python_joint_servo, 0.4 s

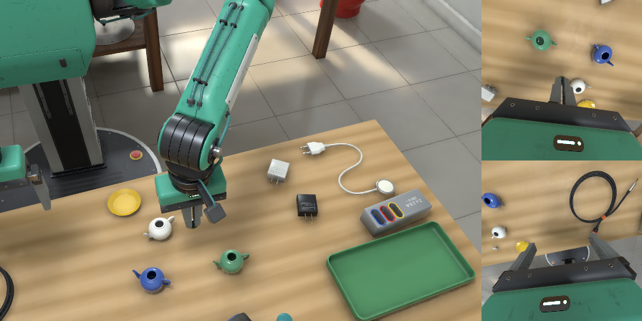R joints 104 20 -87 90 -77 97 -110, 588 -31 165, 0 0 -100, 0 -100 0, 110. L joints -53 146 44 91 121 -69 38, 638 262 90, 0 0 -100, 0 -100 0, 5. Torso joints 475. Camera 1091 168 806, -60 24 -76, 30 95 6
right.servo_j([1.807, 0.354, -1.527, 1.563, -1.351, 1.697, -1.914])
right.gripper.move(0.110)
left.servo_j([-0.932, 2.541, 0.760, 1.591, 2.115, -1.203, 0.671])
left.gripper.move(0.005)
torso.move(0.475)

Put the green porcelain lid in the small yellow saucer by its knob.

right.servo_j([1.805, 0.354, -1.528, 1.564, -1.353, 1.695, -1.914])
left.servo_j([-0.910, 2.546, 0.842, 1.832, 2.051, -1.170, 0.934])
torso.move(0.476)
